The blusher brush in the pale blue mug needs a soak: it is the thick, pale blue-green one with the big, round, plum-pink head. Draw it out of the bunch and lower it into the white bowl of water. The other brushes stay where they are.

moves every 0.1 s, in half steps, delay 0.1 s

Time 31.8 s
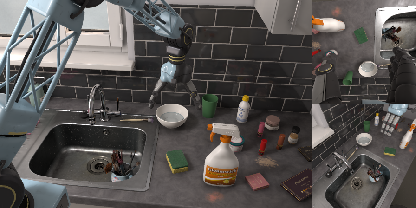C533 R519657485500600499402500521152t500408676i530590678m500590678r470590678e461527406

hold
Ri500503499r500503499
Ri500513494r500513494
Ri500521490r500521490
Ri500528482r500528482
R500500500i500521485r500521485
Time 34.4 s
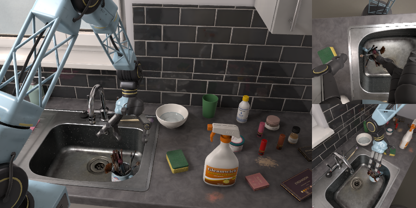C533 R472697478499594467402506519081t500440676i530625657m500544678r470625657e451539433

R442574494490498500500t500509500m500488500
R452568494492500500500t500510500m500488500
R468556495t500511500m500495500
R480544499t500512500m500496500
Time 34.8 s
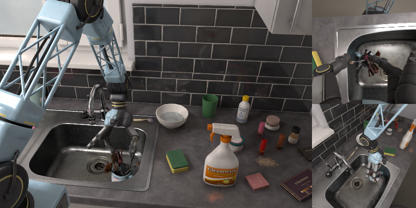C533 R461711476499592460402507518057t500450676i530625657m500531678r470625657e448548444

R490528500t500512500m500498500
Rt500512500
Rt500512500
Rt500506499i500499501m500489498r500499501
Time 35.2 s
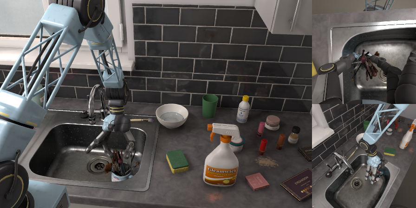C533 R459716476499592460402507519042t500463676i530625657m500528678r470625657e448552448

Rt500501499i500500499m500499500r500500499
R502504502t500502500
R504516504t500503500i500501499m500505501r500501499
R506530508i500505496r500505496
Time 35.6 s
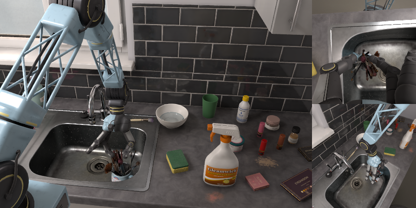C533 R459716477499592460402507519035t500467676i530621660m500525677r470621660e448552448

R506544510502500500500i500505496r500505496
R506550510i500502498r500502498
R506552506
R506548506502500500500i500500499r500500499
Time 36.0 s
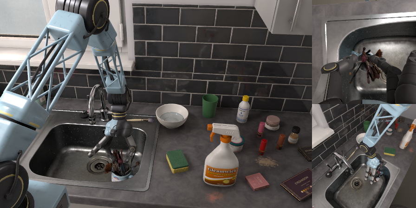C533 R460725478499592461402507519034t500470676i530624658m500527678r470624658e450558452

R506542504
R504536504i500504496r500504496
R502528504i500503497r500503497
R500520502i500503497r500503497
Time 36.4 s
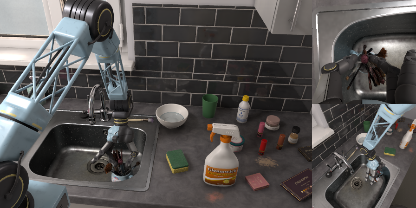C533 R461734479499592461402506519034t500470676i530621660m500527678r470621660e452565456

R502510500i500503497r500503497
Ri500503497r500503497
Ri500503497r500503497
hold
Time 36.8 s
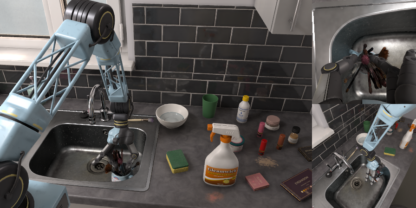C533 R461736480499592461402506519034t500470676i530619662m500527678r470619662e452568457

Ri500506495r500506495
Rt500503500m500497500
R500498502t500504500m500496500
Rt500504500m500495500
Rt500504500m500495500
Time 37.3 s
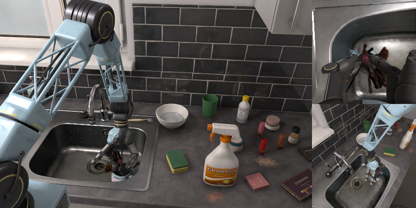C533 R461735480499592461402507519030t500472676i530624658m500525678r470624658e452568457

Rt500504500m500496500
R500500500t500504500m500495500
Rt500504500m500495500
Rt500504500
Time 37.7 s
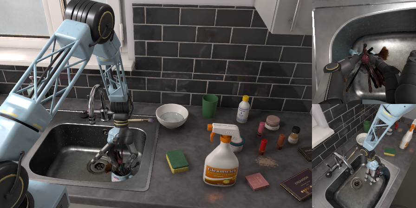C533 R461735480499592461402506519021t500476676i530625657m500520678r470625657e452568457

Rt500504500m500495500
R500500500t500504500m500495500
Rt500504500m500499500
Rt500501500m500497499
